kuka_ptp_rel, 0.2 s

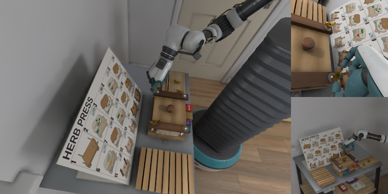R joints 8 28 99 33 -68 -3, 487 -362 124, 1 3 -100, 99 13 1, 21, tips 17 22 107, 17 71 108, 6 45 63, -10 42 56, -22 42 51. Torso joints 460. Base. Camera 841 -142 608, -46 -37 -80, -70 71 8

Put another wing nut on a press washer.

PTP_REL {A1 -0.07, A2 -0.31, A3 -0.66, A4 -0.15, A5 0.60, A6 -0.43}
GRIP(5.7)
